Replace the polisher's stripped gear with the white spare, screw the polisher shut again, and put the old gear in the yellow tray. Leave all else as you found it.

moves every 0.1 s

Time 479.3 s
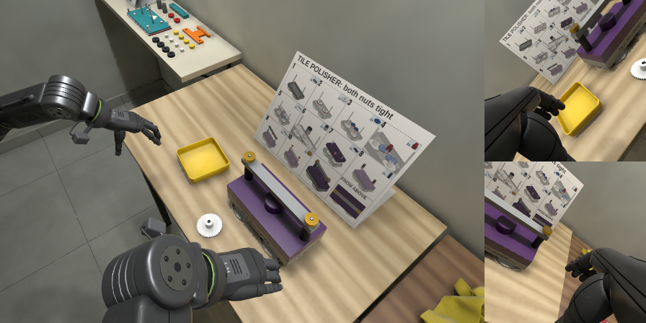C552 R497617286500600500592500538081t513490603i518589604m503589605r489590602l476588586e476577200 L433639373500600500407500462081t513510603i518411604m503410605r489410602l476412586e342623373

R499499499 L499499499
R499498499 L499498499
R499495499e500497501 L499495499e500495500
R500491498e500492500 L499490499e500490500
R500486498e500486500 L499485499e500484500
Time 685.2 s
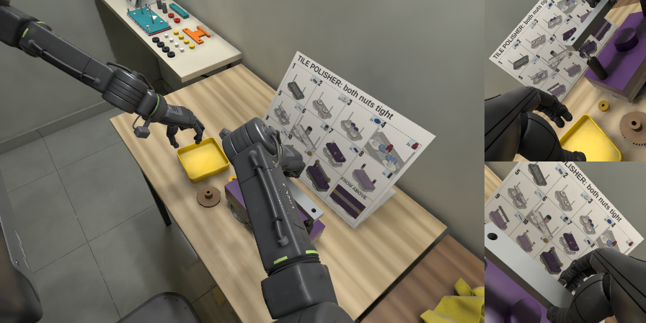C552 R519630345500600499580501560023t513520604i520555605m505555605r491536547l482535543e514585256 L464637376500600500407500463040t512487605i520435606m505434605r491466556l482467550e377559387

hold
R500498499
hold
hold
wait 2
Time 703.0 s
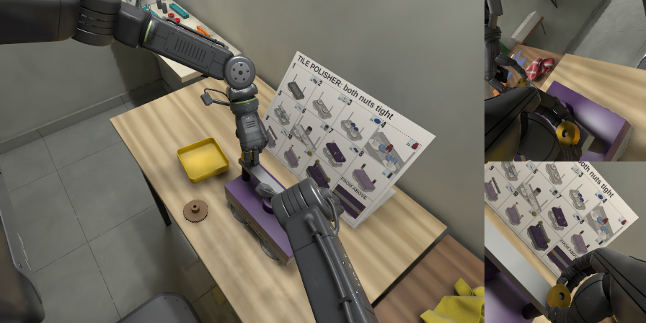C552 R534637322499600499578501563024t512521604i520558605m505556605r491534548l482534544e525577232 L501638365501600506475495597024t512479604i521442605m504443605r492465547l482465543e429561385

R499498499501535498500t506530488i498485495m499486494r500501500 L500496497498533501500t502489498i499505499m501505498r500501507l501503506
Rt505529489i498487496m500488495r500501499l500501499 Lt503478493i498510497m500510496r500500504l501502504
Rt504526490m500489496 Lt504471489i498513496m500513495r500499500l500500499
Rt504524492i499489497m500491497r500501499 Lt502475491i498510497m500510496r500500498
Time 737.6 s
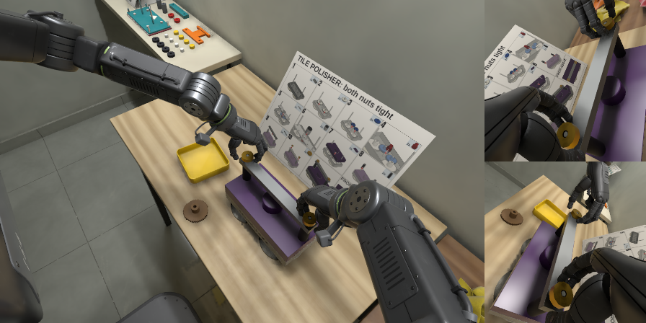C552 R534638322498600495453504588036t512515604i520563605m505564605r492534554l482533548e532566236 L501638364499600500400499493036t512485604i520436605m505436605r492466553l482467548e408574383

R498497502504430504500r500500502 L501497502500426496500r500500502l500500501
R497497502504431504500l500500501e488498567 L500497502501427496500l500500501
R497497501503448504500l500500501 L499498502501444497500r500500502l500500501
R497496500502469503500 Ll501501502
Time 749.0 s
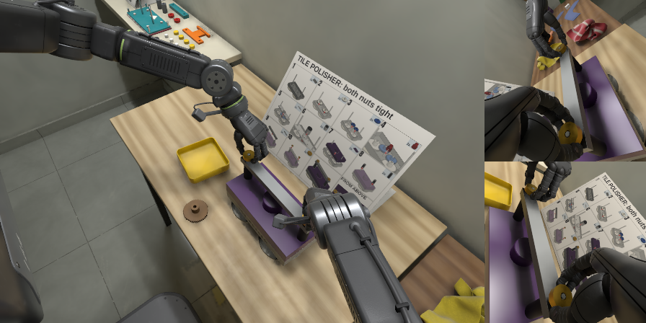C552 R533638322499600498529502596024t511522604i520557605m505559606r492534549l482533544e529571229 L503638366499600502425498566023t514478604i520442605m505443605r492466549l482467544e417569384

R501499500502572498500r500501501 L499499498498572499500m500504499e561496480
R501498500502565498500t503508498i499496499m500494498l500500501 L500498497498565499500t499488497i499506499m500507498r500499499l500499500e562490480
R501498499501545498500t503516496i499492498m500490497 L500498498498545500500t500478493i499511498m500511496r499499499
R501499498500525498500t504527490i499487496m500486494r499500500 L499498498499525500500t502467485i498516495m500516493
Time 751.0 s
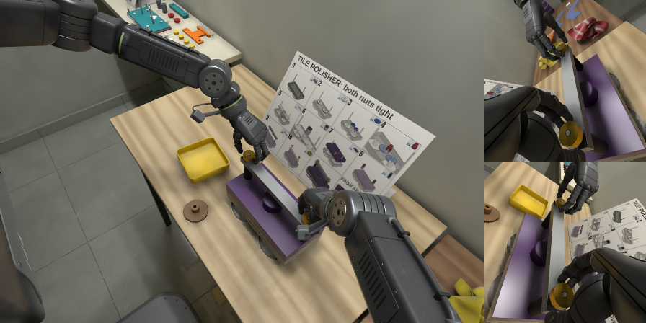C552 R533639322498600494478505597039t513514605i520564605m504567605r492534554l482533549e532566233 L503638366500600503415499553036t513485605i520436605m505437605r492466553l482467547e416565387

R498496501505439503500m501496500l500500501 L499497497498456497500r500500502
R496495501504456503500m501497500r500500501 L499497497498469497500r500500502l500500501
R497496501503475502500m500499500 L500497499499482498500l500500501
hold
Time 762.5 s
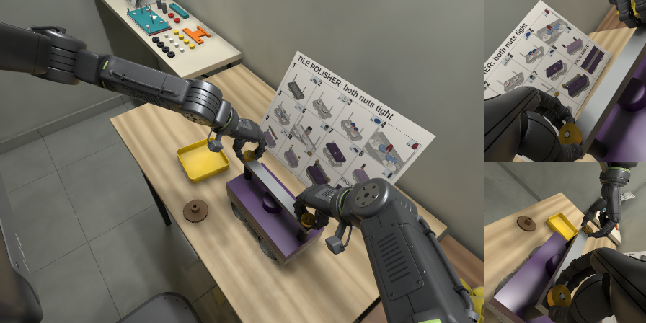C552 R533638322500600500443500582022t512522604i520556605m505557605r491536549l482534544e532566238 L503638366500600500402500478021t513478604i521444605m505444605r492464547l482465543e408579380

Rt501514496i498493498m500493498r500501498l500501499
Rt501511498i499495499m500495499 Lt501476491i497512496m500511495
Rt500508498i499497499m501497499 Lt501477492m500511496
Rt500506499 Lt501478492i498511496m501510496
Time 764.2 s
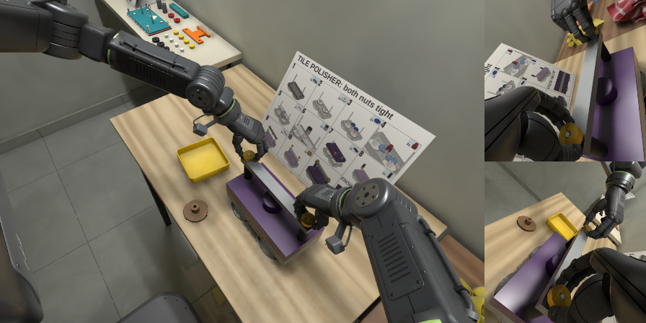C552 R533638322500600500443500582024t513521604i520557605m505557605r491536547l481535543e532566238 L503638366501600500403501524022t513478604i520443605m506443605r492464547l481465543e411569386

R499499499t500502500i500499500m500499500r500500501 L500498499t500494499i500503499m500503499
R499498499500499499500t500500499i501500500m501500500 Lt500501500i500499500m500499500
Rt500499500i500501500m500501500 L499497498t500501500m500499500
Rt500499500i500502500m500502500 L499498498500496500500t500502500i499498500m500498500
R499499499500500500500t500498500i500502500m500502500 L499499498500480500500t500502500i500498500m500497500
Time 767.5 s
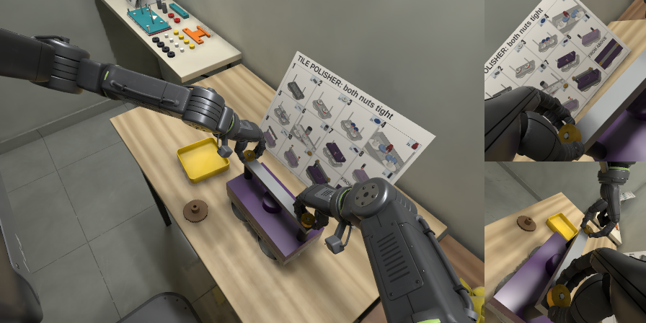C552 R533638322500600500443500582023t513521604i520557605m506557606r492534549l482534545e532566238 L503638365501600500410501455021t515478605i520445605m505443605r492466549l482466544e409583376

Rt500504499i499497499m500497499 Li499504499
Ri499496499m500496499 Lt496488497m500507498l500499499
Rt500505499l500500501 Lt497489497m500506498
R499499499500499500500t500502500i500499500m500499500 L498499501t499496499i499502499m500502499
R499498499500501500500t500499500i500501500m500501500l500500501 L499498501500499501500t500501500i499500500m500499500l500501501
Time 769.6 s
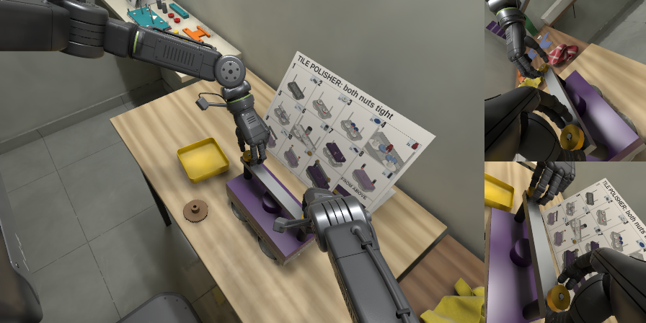C552 R533638322500600500517500598037t513515604i520564605m505564605r492534556l482533550e530570228 L503638366500600500443500582036t513485604i520436605m505436605r492466555l482467550e422568384

hold
R499501499t500503500i500497500m500498500 L499500500t500497500i500503500m500502500
R498501499500501500500t500505500i500495500m500495500 L498501500t500495500i500505500m500504500
Ri500495500 Li500505500m500504500
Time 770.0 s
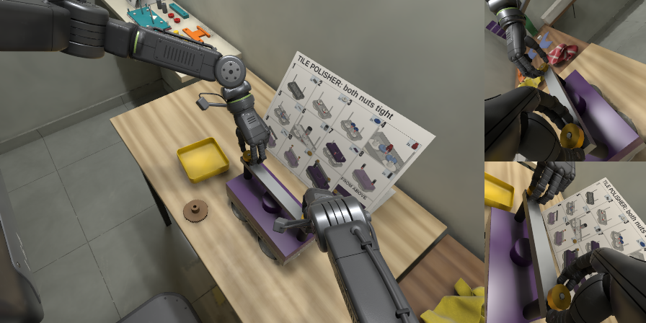C552 R533638322500600500518500598030t513518604i520560605m505561605r492534556l482533550e530570228 L503638366500600500443500582030t513482605i520440605m505439605r492466555l482467550e422568384

R498500500500500500500t500504500i500494500m500496500 Lt500496500i500505500m500504500
R499500500500500500500t500503500i500495500m500496500 Lt500495499
R499500500500502500500t500503500i500498500m500495500 Lt502477493i498511497m500510497r499500499l500500499
R499500499500511500500t501510498i499495499m500496499r500500499 Lt504462482i497520493m499518492r500500497l501500498
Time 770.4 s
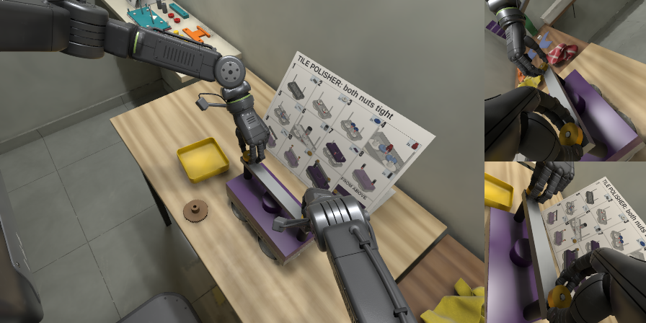C552 R533638322500600500519500598025t513519605i521557606m505558605r492534556l482533550e530570228 L503638366500600500443500582023t513478604i520443605m506442605r492466554l482467549e422568384

R499500499500521500500t503530488i497485494m499487494r500500497l500500498 Lt504461480i497521492m499519491
R499500499500530500500t506545473i496476489m499479488e487519501 Lt504464482l501500498
R500499499501533500500t508546470i496475488m499476487l501500498 Lt503469486i498518494m500516494r500500498l500500498
R501499499501526499500t508546470i497473488m499475487r500500498l501501498 Lt501475491i498514496m500512496r500500498
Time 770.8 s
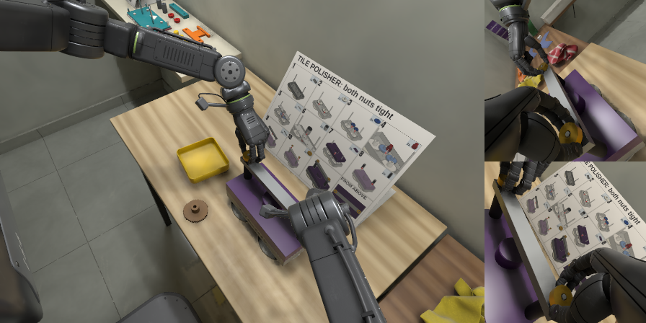C552 R532638322500600500547500588020t513523604i522555605m505557604r492534553l482533548e526575228 L503638366500600500443500582021t514477604i520443605m505443605r492466551l482467547e422568384

Rt507544472i496474489m499476488r500500498 Lt500483494i499510497m500508497r500500498l500500498
R501499499t506540477i494480492m499478490r500500498l500500498 Lt499491498i499506499m500505499r500500498
Rt504534483i496484493m500482492r499500498l500500498 Lt500494499i499504499m500504499r500500498l500499498
Rt502526489i498486495m503486495r499500498 Lt500495499m500503499r499499498
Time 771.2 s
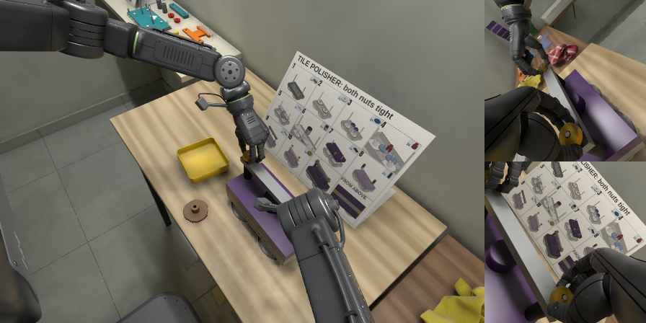C552 R532638323500600500555500584020t516523604i519555605m502556605r492534550l482533545e524578229 L503638366500600500443501582024t513479604i520443606m505442605r492467549l482466545e422568384

Rt498518494i501489497m503491497r500500498l500500498 Lt500496499i499503499m500502499r499499499
Rt497511497i499494498m501495498l500500499 Lt500497499i500502499r500499500
R500498499t499504499i498498499m499498499r500500501 L499498499t500499500i500501500m500501500r500500501
R500497498500499500500t500501500i499500500m498500500l500500501 Lt500500501i500499500m500499500r501501501
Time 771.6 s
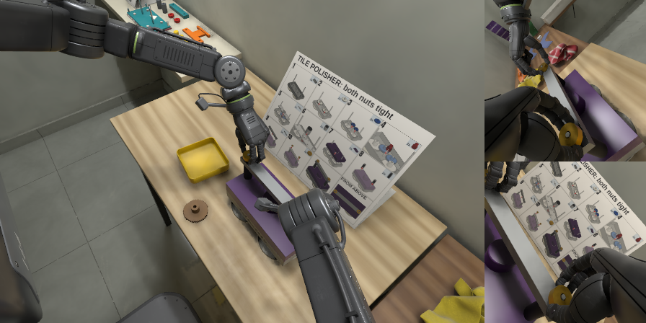C552 R532638322500600500555500584023t516521604i520556605m503557605r492534550l482533544e524578228 L503638366500600500443500582026t513480604i520442605m505441605r492466549l482466544e422568384

Rt500500499i499501500m499501500 Lt500501500i500499500m500499500
R501498498500495500500t500499500i499501500m499501500 Lt500502500i500498500m500498500
R500499498499477500500t500499499i499501499m499502499 Lt500502499i500498500m500498500
R499499498499459500500t499494500i499504500m500505500r500500501l500500501 Lt500505500i500495500m500495500r500500501l500500501
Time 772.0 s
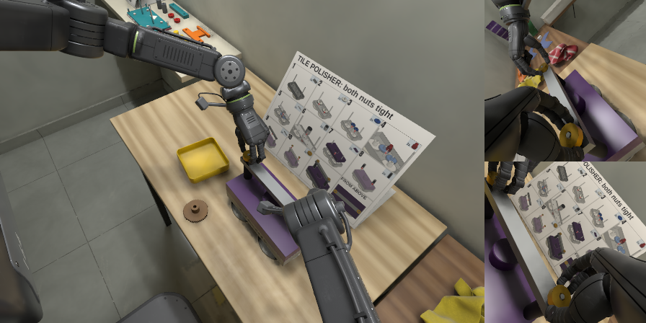C552 R532638322500600499544500590027t516520604i519559605m502559605r492534551l482533545e525576228 L502638366500600500443500582030t513482604i520440605m505439605r493467549l482466544e422568384

R500499499500461500500t498492500i500507500m502506500r500500502l500500503 Lm500497500r499500503l500501503
Rt497495501i500507500m503504501r500500503 Lt500503500
Rt498499500i501502500l501500503
Rr500500502 L499499499r500500502l500500501
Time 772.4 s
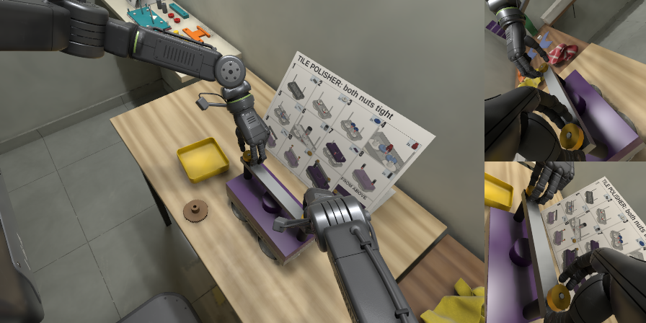C552 R533638322500600500518500598038t513514604i520565605m504564606r492534554l482533549e530570228 L503638366500600500443500582037t513485604i520436605m505436605r492467552l482467547e422568384

Rt499501500r500500502l500500501 Ll500500501
R499499499i500499500l500500501 Lr500500502l500500501
Rt499502500i500497500m501496499 Lt500497500i500503500m500503500r500499502l500500503
R499500500t500505500i500495500m501494499 Lt500495500i500505500m500505500
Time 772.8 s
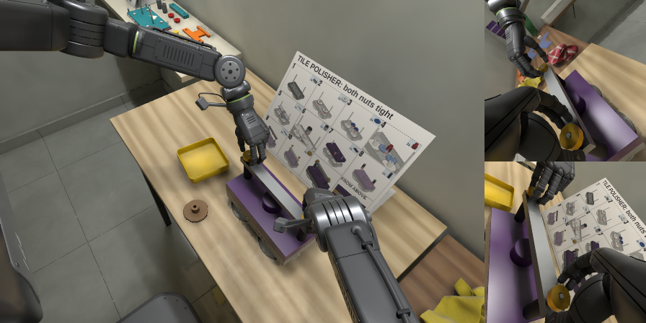C552 R533638322500600500517500598034t513515604i520563605m505562605r492534555l482533550e530570228 L503638366500600500443500582034t513484604i520437605m505438605r492466555l482467549e422568384

R498501500i500495500 L499500499i500505500m500505500
R498501500t500504500i500495500m500495500 Lt500496500i500505500m500505500
Rt500504500i500495500m500496500 Lt500499500i500501500m500501500
Rm500501500 Lt501485496i499507498m500507497r500500499l501500499
R499500499500502500500t502519495i499491498m499492497r500500499l500500499 Lt504466485i498517494m500516492r500500497l501500498
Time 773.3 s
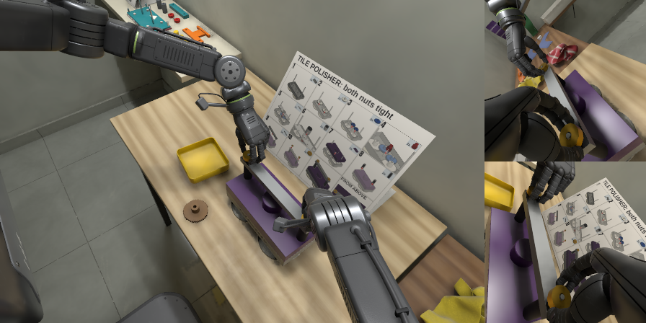C552 R533638322500600500517500598026t513519605i520557606m505558605r492534555l482533550e530570228 L503638366500600500443500582025t513480604i520443605m505442605r492466555l482467550e422568384

R499500499500511500500t504537483i497482493m499482492r500500497l500500498 Lt506456474i497523490m499523488
R499500499500521500500t506542476i497477490m499478489 Lt505459477i497521492m499521490l500500498
R499500499500530500500t504535483i497482493m500482492l501500498e488519501 L499499499t505461479r500500498l500500498
R500499499501533500500t505537481i496480492m499480491r500500498l501501498 Lt504465483i497518494m498518492r500500498
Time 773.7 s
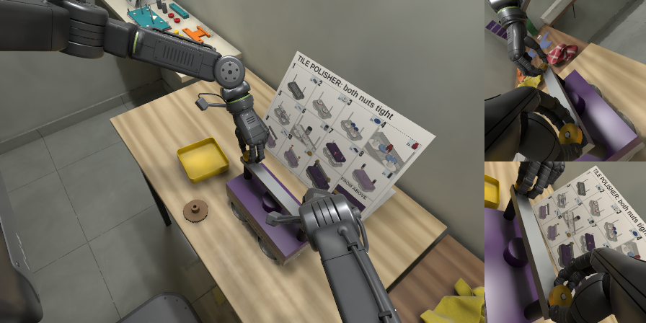C552 R532638322500600500534501594020t512523604i523553604m506558605r492534553l482533548e527573228 L502638366500600500443500582021t513477604i520444605m504443604r492466552l482467547e422568384

R500499499501526499500i494483493m498479490r500500498 Lt503473489i498514496m501514495r500500498l501500498
R501499499t506535483m498480492r500500498l500500498 Lt501481494i499510497m501510497r500500498
Rt505531486i497485494m501483493r500500498l500500498 Lt500487496i499507498m500507498r500500498l500500498
Rt503526490i498487496m504486495r500500498 Lt500491498i499505499m500506498r500500498
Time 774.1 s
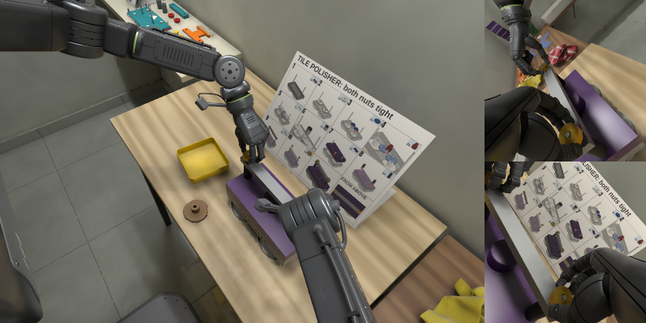C552 R532638323500600500554500584020t513523604i520555605m502556605r492534550l482534545e525577228 L502638366500600500443501582022t513478604i520443605m505443605r492466550l483467545e422568384

R501500498500501500500t502523492i498489497m503488496r500501498l500500498 Lt500494499i499504500m501504499r500499498l500500498
Rt501520493i498490497m502489496r500501498l500501498 Lt500495499i500503499m501503499l500499499
R500500499500502500500t500515496i499492498m501491497
R500500499500509500500t499512496i499493498m500492497r500501499 Lm500504499r499499500l500499500
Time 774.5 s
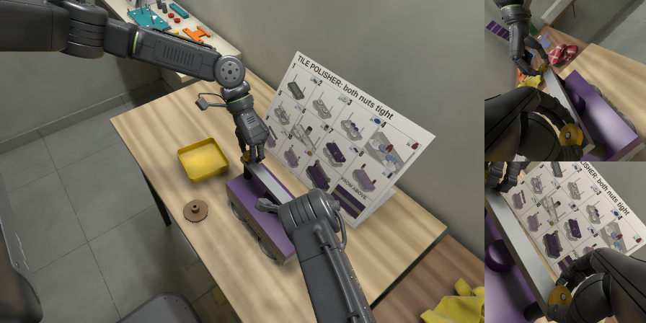C552 R532638322500600500555499584022t514522604i520556605m505557605r492535548l482535543e524578228 L503638366500600500443500582024t513479604i520443605m505442605r492465548l482466544e422568384

R500500499500519500500t499515496i498491498m500491497 Lt500489498i499505499m500507498
R500500499500526500500t500519494i498490497m500489496 Lt501481495i498509498m499510497
R500500498500529500500t502525491i498487496m500487494 Lt502473490i498513496m499514494
R499500498500522500500t504529488i498486495m499484493r499501499 Lt502475491r500499499
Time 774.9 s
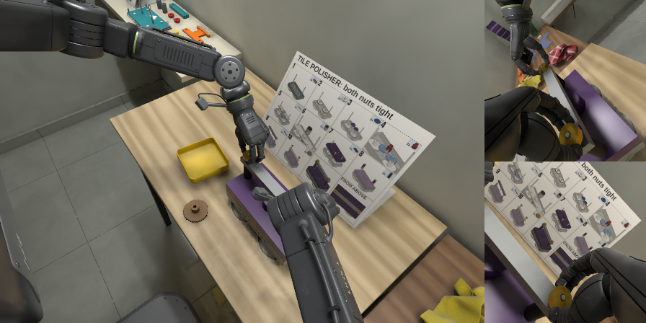C552 R532638323500600500572500569022t511521604i521555605m506557605r492535547l482535543e521582231 L502638366500600500443500582022t513478604i520443605m504443605r491465548l482466544e422568384

Lt501480493i499511497m500512496l500499499
Rt506529489 Lt501483494i498510497m501510496
Rt507528489 Lt500486496i498508498m501508498
Rt507526490i497488496m498484494 Lt500489497i499506499m501506498
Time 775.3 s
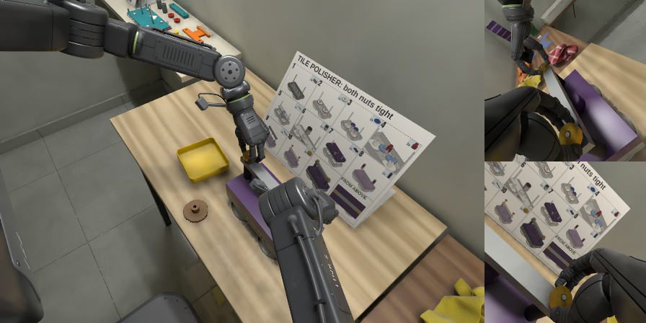C552 R532638323500600501580500561022t510522604i521554605m506558605r491536547l482535543e520584232 L502638366500600500443500582022t513478604i520443605m505443605r491464547l482465543e422568384

Rt507524491i497489496m498486494 Lt500491498i499505499
R500500498499501500500t506522493i497490497m499486495 Lt500493498i499504499m500505498
R500500498500508500500t506521493m500487495 Lt500494499
R500500498500514500500t506522492i498489496e496504510 Lt500491498i499505499m500507498
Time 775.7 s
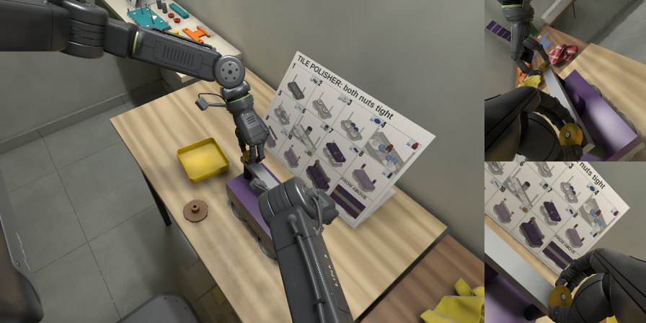C552 R532638322500600500581500559022t512522604i520555605m505557605r491536547l482535543e519584233 L502638366500600500443500582024t513479604i520443605m505442605r491464547l482465543e422568384

R500500498500514500500 Lt501485496i499508498m500509497
Rt505523492i498488496m499486494 Lt502478493i499511497m500512496
Rt506525491i497487496m499485494 Lt501479493
Rt506527490i497486496m500484494 Lt501480494
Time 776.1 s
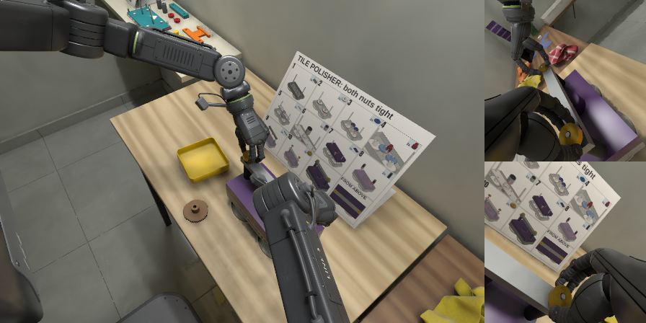C552 R532638322500600500587500549022t512522604i521555605m504557605r491536547l482535543e518585235 L502638366500600500443500582022t513478604i521444605m505442605r491464547l482465543e422568384

Rt506528489i497485495m500484493 Lt501482494i498510497
Lt501484496i498509498m500509497
R499499499t505521493i497489496m499488495 Lt500489497i499506499m500506498
R499498499t502507498i499496499m500496499 L499499499500499500500t500496499i500502499m500502499
R499497499500499500500t500499500i500501500m501501500 L500498499t500501500i500499500m500499500
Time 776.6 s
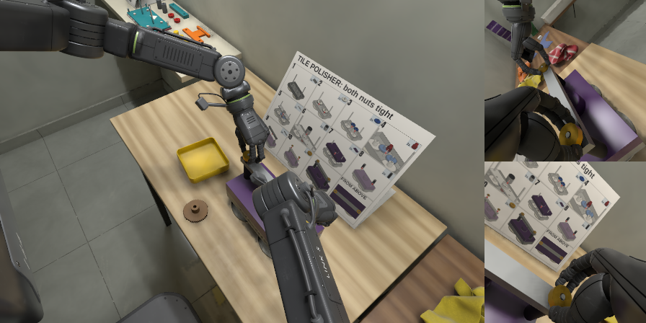C552 R533638322500600500587500549023t512521604i521556605m505558605r491536547l482535543e518585235 L502638366500600500442500582024t513479604i521443605m505442605r491464547l482465543e422568384

Rt500499500i500501500m501501500 Li500499500m500499500
R499498499500497500500t500499500i500502500m500502500 Lt500502500i500498500m500499500
R499498499500484500500t500498500i500502500m500502500 Lt500502500i500498500m500498500
R499499499500468500500t500495500i500506500m500505500r500499501l500500501 L499499499t500505500i500495500m500495500r500501501l500501501
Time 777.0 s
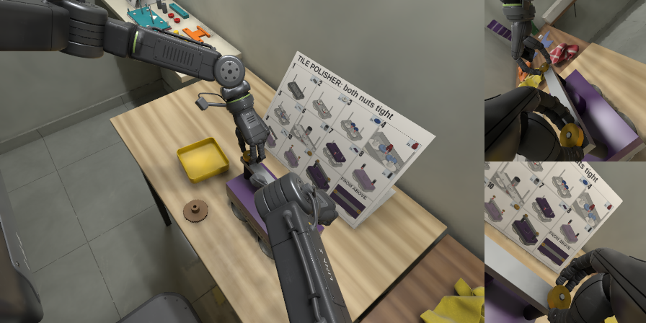C552 R532638322500600500583500556028t512519604i521559605m505561606r491536547l482535543e519584234 L503638366500600500442500581029t513481604i521441605m505440605r491464547l482465543e422568384

R500499499500455500500t501495500i499506500m500505500l501498502 Lm500496500r500500503l500500502
R500499499500448500500i499504500m500503500r500498505l500498504 Lt500503500i499497500r500502505l500501503
R500499498500446500500r500499503l500499503e526465489 Lr500501503l501502505
R500498498501448500500m500499500r500499506l500500502 Lr500502503
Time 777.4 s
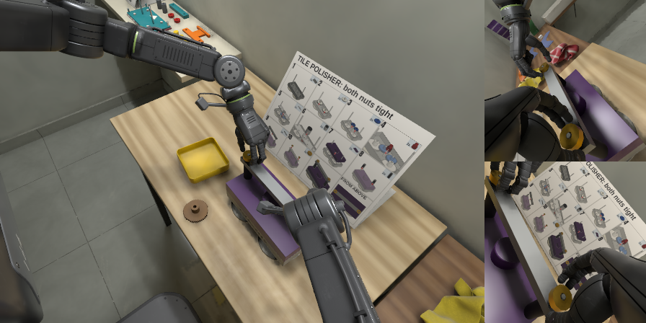C552 R532638322501600498542501591037t512515604i520564605m505564606r491534551l482533546e525577229 L503638366500600500442500581036t513485604i520437605m505436605r492466552l482467547e422568384

R500498499501463501500l501500501 Lr500501503l500500502
R501497500502479501500l501500501 Ll500500502
Rr500500502l500500501
Rl500500501 Lr500500501
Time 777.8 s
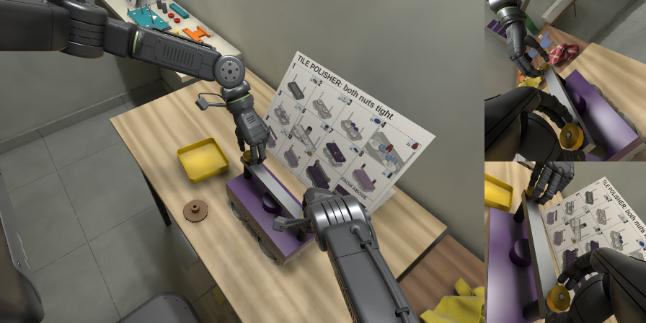C552 R533638322500600500518500598037t512515604i520564605m505564606r491534555l482533548e530570228 L503638366500600500442500581036t513485604i520437605m505436605r492467554l482467550e422568384

R499499499l500500501 Lr500500501
R498500499500499500500l500500501
Rl500500501
Rl501500501
Rt500502501i500497500m500497500l501500501 Lt500497500i500503500m500503500
R499500499500501500500t500505501i500494500m500494500 L499500499500501500500t500495500i500505500m500505500
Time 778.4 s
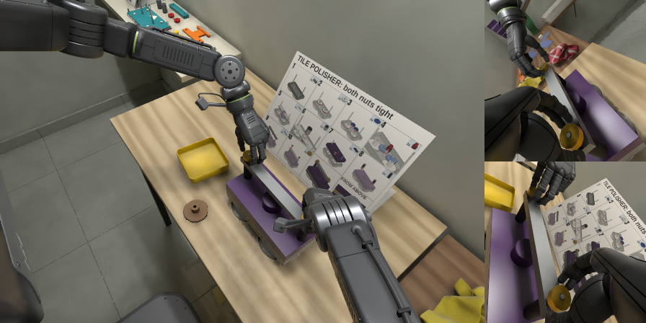C552 R533638322500600500517500599036t512515604i520563605m505563606r491534556l482533549e530569228 L503638366500600500442500581035t513485604i520437605m505437605r492467555l482467550e422568384

R499501499t500505500l500500501 Li500505500m500505500
Rt500506500i500494500m500494500 Lt500496500i500504500m500505500
R499501499500500500500t500505500m500499500 L499500499t500496499m500503499
Rt500502500i500499500 Lt502476492i499512496m499512495r500499499l500500499
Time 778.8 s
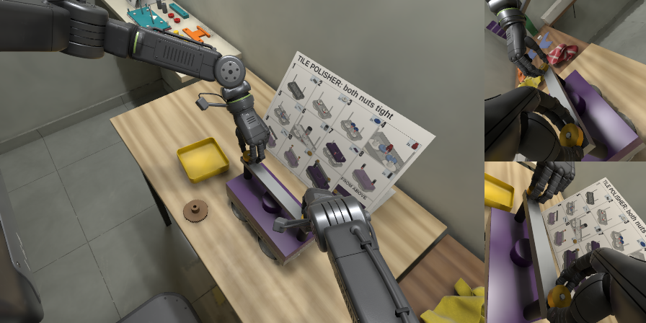C552 R533638322500600500518500598026t512520605i521557606m505558606r491534556l482533550e530570228 L503638366500600500443501582025t513480604i520443605m505442605r492467555l482467550e422568384

R499500499500502500500t502520494i498490497m499489496r500500499l500500499 Lt505460479i497521491m499520490r500500497l501500498
R499500499500511500500t505537483i497480493m499480491r500500497l501500498 Lt506458476i497522490m499521489
R499500499500521500500t506542476i496476490m499477488 Lt505460478i497521491m499520490r500500498l501500498
R499499499500530500500t506540478i497478491m499479489l501500498 Lt504463482i498520493m499518492r500500498l501500498
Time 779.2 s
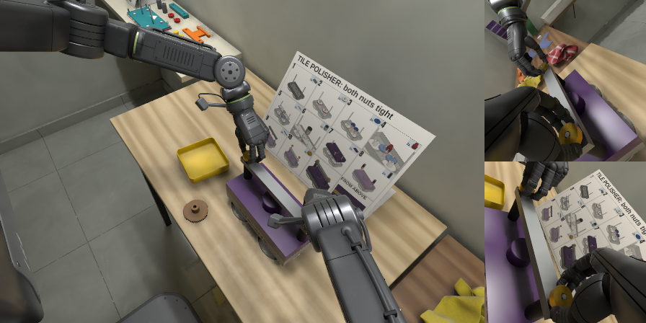C552 R532638322500600500530500596022t510523604i516557605m504557605r491534553l482533548e529572228 L502638366500600500443500582020t513477604i520444605m502445604r492466552l482467548e422568384

R500499499500533499500t508537481i498478492m499479490r500500498l501500498 Lt503469487i498516495m501515495r500500498
R501499499501526499500t508535483i501479492m502481492r500500498 Lt502477492i498512497m504509497r500500498l500500498
Rt508530487i498482494m506488496r500500498l500500498 Lt500484495i498509498m503506498r500500498l500500498
Rt507523492i498486496m506491497r500500498l500500498 Lt499488497i498506499m502504499r500500498
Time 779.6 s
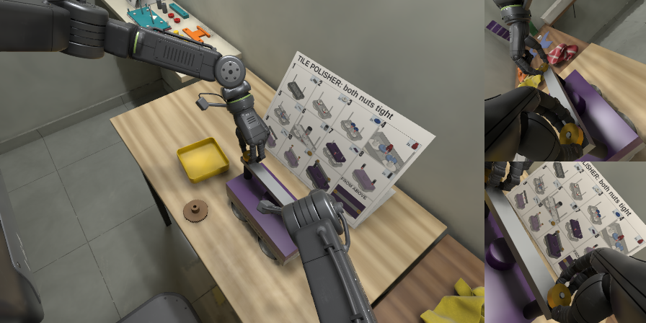C552 R533638322500600500553500585020t509523604i521556605m504555605r492533551l482533546e524577228 L503638366500600500443500582022t513479604i520444605m505444605r492467550l482467545e422568384

Rt507517495i498489497m502493498r500500498 Lt499491498i499505499m501502499r500499498l500500498
R497499500500501500500t506512497i497491498m501495498r500500498l500501498 Lt499493499i499503499m501501500
Rt506509498i498493498m501496499r500501498 Lt500495499i499502499m501500500l500499499
Rt505507498i498494498m501497499 Lt500496499i499501499r500499500l500499500
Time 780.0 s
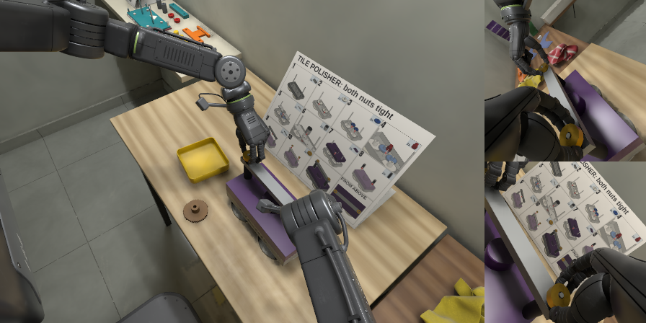C552 R533638322500600500555499584023t511521604i521557606m505556605r492534549l482534544e524578228 L503638366500600500443500582024t512480604i520444605m506443605r492466548l482466544e422568384

R497500500500501500500t505506499m501498500l500501500 Lt500495499m500501500r500499501l500499501
R497500500500510500500t504511498i498491498m500496499r500502500 Lt500491498i499504499m500503499
R497499500500518500500t505519495i498488497m500492497e493509509 Lt501483496i499508499m499507498
R498499500500518500500t505528489i497483495m500486494 Lt502474491i499513497m499512496
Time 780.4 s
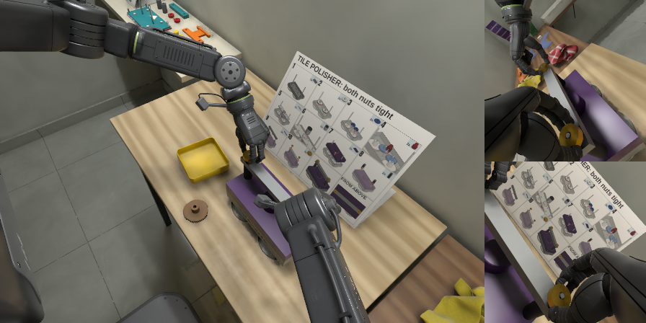C552 R533638322500600500563499577022t511522604i521556606m505556606r492536548l482535544e523579229 L503638366500600500443500582023t512479604i520444605m505443605r492465549l482466545e422568384

Rt505529488i497483494m500485494r500500499 Lt503472489i498514495m499513494r499499499l500500499
Rt506526490i497484495m500486494r500500499l500500499 Lt503475491i498513495m500512495r499499498l500499499
Rt507524491i497486495m500488495 Lt502481494i498511497m500510497
Rt508521493i497488496m500489496 Lt501484496i499509498m501507498l500499499
Rt508517495i498490497m500491497 Lt501488497i499507499m501505499r500500499
Rt506512497i498493498m500494498 Lt501492498i499504499m500504499
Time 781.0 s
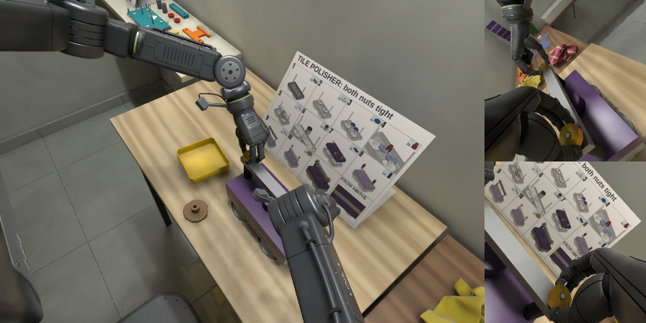C552 R533638322501600500569499573022t510522604i521556605m506556606r492536548l482535543e522581230 L503638366500600500443500582023t512479604i520444605m505443605r491464547l481465543e422568384

R499498499498500502500t502504499i499497499m500498499 L499499499501499499500t500497499i500502499m500502499
R499497500497500503500t499500500i500501500m500501500 L499498499501496499500t499500500i500500499m499500500r500500501l500500501
R499497500497500503500t499499500i500501500m500501500 L499499500501479499500t500501500i500499500m500499500
R499498499499497502500t500499500i500501500m500501500 L498499500501460499500t500501500i499498500m500498500
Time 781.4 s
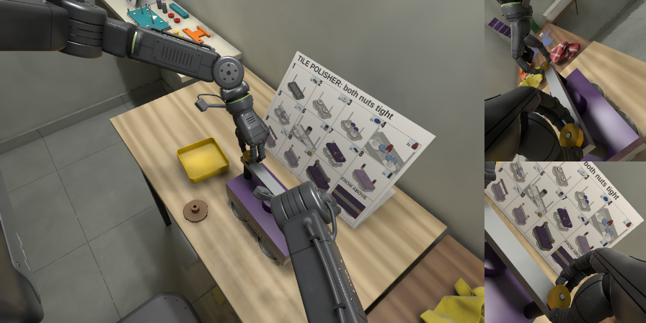C552 R533638322498600498569503573026t510520604i521558606m506558606r492536548l482535543e523580231 L503638366501600501438500578026t512481604i520443605m505442606r491464548l481464544e421568384

R499499499500485501500t500498500i500502500m500502500 L498499499500446499500t500502500i499498500m500497500e471498508
R499499499500471501500t501495500i500505500m500505500r500500501l500500501 L498498498499440498500t500505500i500495500m500494500r500500501e470510500
R499499499501460501500t502495500i499506499m500506499r500499504l501498502 L499498496499437497500i500495500m500495499r500500502l501502502
R500499499501454502500i499504500m500505499r500499503l501498505 L501497497499435497500i500495500m500496499r500502505l501503503
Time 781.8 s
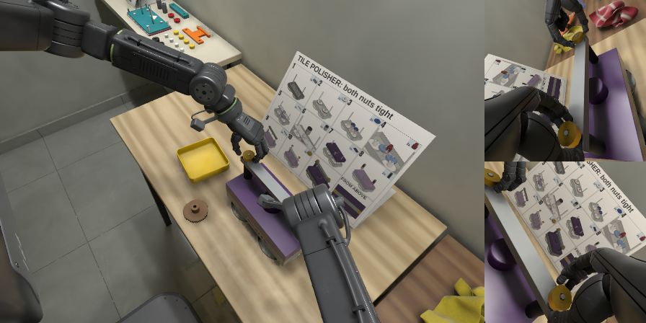C552 R532638322497600497549504587034t511516604i521562605m506563606r492535549l482534544e526576229 L502639366499600501404498530035t512484604i520437605m505437605r491464549l481465544e411570385

R500499499502451502500m500501499r500498503l500499503 L502497499500433496500t501501500i500499500m500499500r500501503l501502503
R502498499502451502500t501500500r500498503l500500502 L502496501500432496500i500501500m500501500r500500503
R502498499503451502500m500499500l500500501 L501497502501431497500r500500502l500500501e510538466
R503497499503451501500r500500502l501499502 L500498502501433497500l500500501
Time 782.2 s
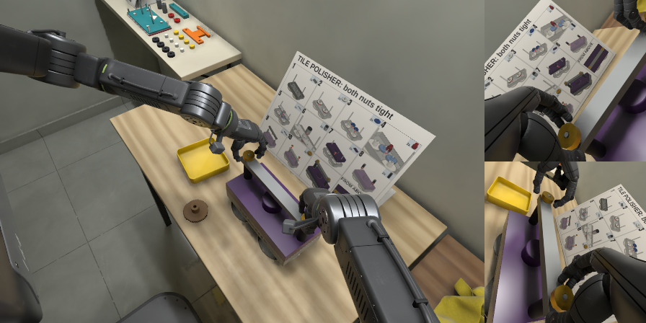C552 R532638322497600496498504600037t512515604i520564606m506564605r492533553l482533547e531567231 L502638365500600500408500460037t513485604i520436605m505436605r491465553l482467547e409582376

R502497500503451501500l500500501 L500498501501449498500l500500501
R501497501503452502500r500500501l500500502 L499498500r500500501l500500501
R499497502503463502500r500500501 Ll501500501
L498499500501495500500l501500501
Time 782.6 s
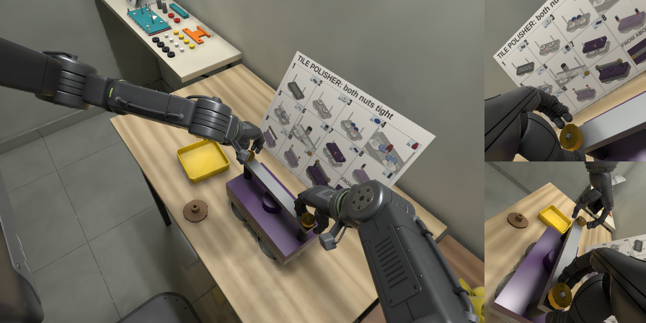C552 R533638322497600497450502587037t512515604i520564606m506564605r492533554l482533549e532566237 L503638366502600500434501425037t513485604i520436605m505436605r491465554l482467549e413588370

Rr500501501 Lr500501501l501500501
R498499499500496500500 Ll500500501
hold
hold
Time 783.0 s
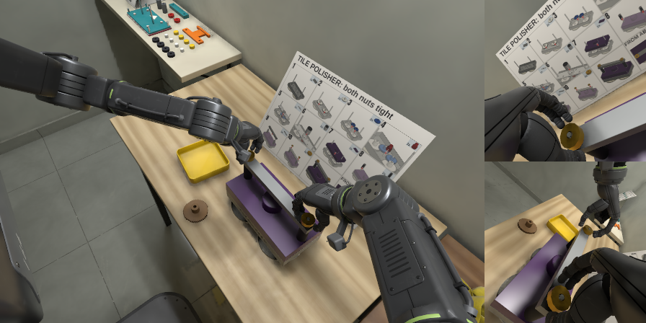C552 R533638322497600498442500582037t512515604i520564606m506564605r492534555l482533550e532567239 L503638366502600501435502424037t513485604i520436605m505436605r491466555l482467550e413588369

hold
R499500500501501498500t500502500i500497500m500498500 L499501500500500501500t500498500i500502500m500502500
R499500499503501497500t500505500i500494500m500495500 L500502500499501501500t500495500i500505500m500504500
Ri500494500 L500502500499500501500i500505500m500504500
